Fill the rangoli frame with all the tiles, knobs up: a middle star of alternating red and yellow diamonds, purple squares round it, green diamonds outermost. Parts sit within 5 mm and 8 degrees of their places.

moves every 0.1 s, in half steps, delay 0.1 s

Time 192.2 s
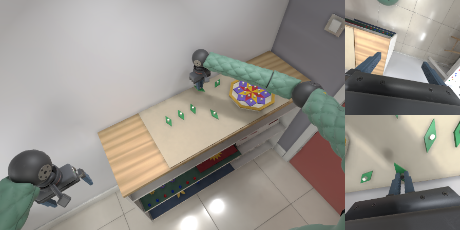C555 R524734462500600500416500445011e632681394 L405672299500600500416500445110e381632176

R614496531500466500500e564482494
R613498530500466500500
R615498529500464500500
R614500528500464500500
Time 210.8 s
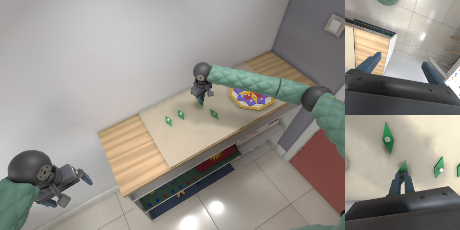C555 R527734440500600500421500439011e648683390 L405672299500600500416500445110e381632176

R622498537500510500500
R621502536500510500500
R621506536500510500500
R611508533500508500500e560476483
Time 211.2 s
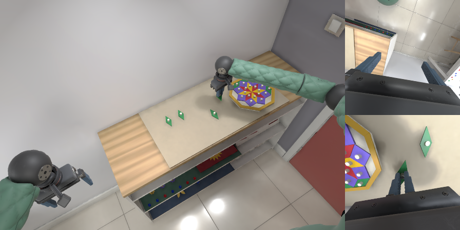C555 R551734447500600500417500444011e663680387 L405672299500600500417500445110e381632176

R597510529500508500500
R566508520500506500500
R536506509
R511502501
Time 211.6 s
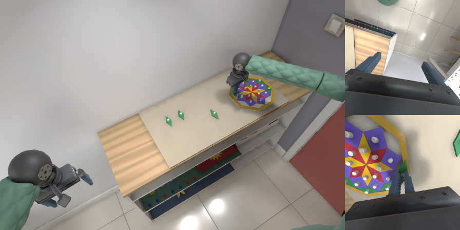C555 R571737454499600500414499449011e676675382 L405672299500600500417500445110e381632176

hold
hold
R501496498
hold
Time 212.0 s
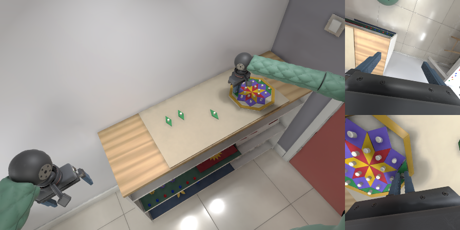C555 R573737454500600500414500449011e677675382 L405672300500600500416500445110e381632176

hold
hold
R499496497
R497496496
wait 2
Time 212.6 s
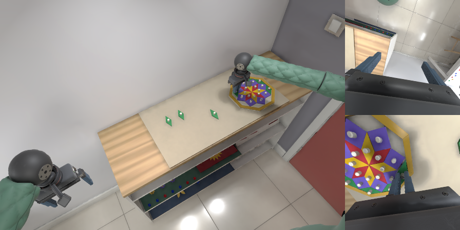C555 R572737454500600500414500449011e677675382 L405672300500600500416500445110e381632176

hold
R501508498500500504500
R498518499498500508500
R501520498499500511500
R501514498499500511500
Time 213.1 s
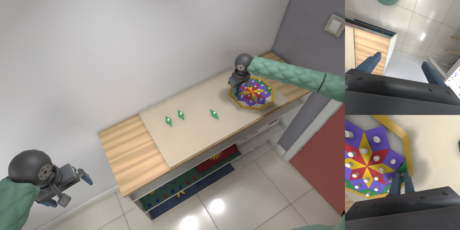C555 R572740454497600499414497449011e677676381 L405672299500600500416500445110e381632176

R503508499
hold
R503498499501500498500
R504498497501500494500
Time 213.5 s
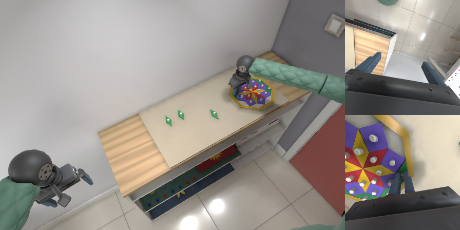C555 R572742454492600499414493449011e679676380 L405672299500600500417500445110e381632176

R504500497502500492500
R501502498502500492500
R501502498502500492500
R501502498
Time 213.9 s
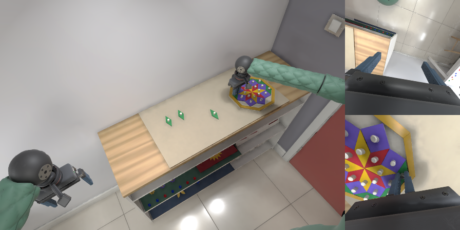C555 R572743454497600500414498449011e677677381 L405672300500600500416500445110e381632176

hold
hold
hold
R501502498498500499512
hold
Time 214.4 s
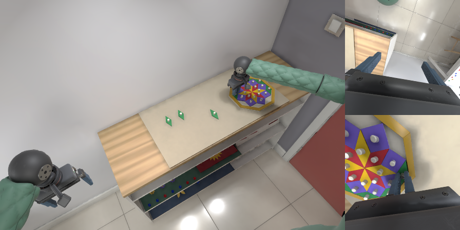C555 R572743454500600500414500449011e676677381 L405672299500600500416500445110e381632176

hold
hold
R501488498
R501474498
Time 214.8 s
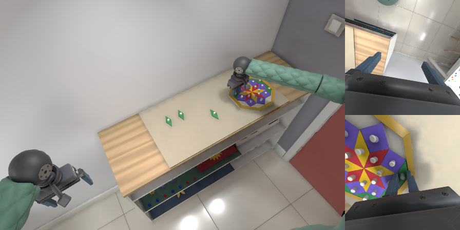C555 R572744454500600499414500449023e676677382 L405672300500600500416500445110e381632176

R500462496
R494462490502502501500
R474468476
R454478454500504500500
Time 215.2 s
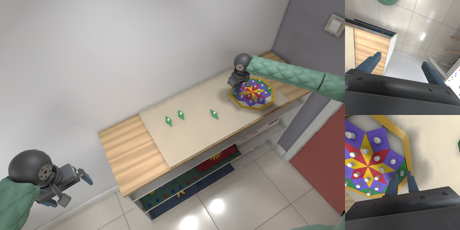C555 R572737453500600500414500450023e677675382 L405672299500600500417500445110e381632176

R435488438498506499500e460518513
R424496428500506500500e453524514
R420502424500506500500e447532512
R419512421500506500500e442538509
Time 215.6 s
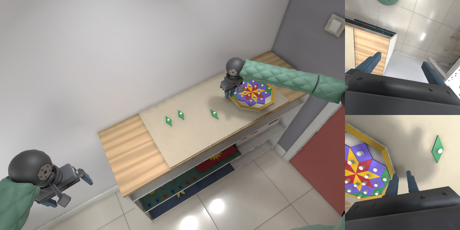C555 R558735441500600500412500453023e671678384 L405672300500600500417500445110e381632176

R425518427500506500500e443540507
R438522440500506500500e448536505
R458520459
R480514477499502502500
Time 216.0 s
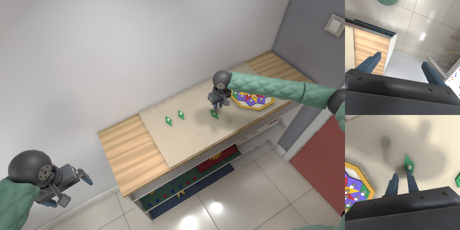C555 R542739426500600500410501457023e662685385 L405672299500600500416500445110e381632176

R496508491
hold
hold
hold
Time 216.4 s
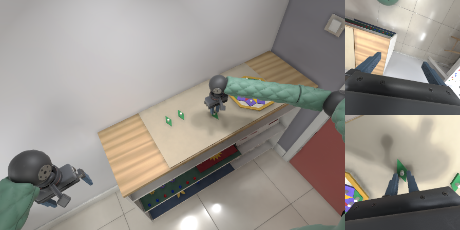C555 R539741423500600500409500458023e660687384 L405672299500600500416500445110e381632176

hold
hold
R504498500
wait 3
R502506501
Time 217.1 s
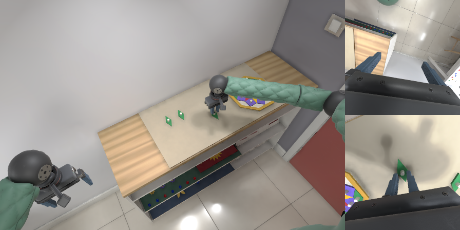C555 R539741423500600500409500458023e660687384 L405672299500600500416500445110e381632176

R502516501
R503518499
R503512499
R503506499
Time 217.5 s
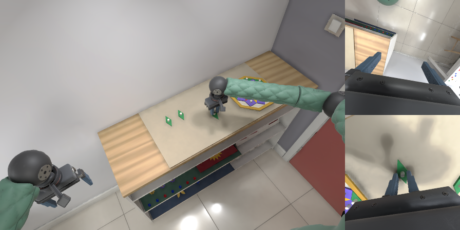C555 R539745423500600500409500458023e660688384 L405672299500600500416500445110e381632176

R503504499
hold
hold
hold
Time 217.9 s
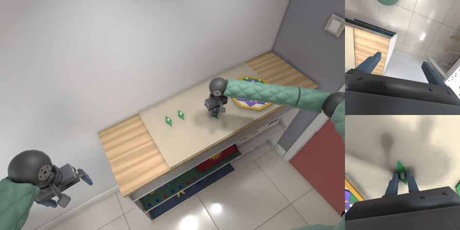C555 R539746423500600500409500458023e660689383 L405672299500600500416500445110e381632176

R501498498500500500477
hold
hold
hold
hold
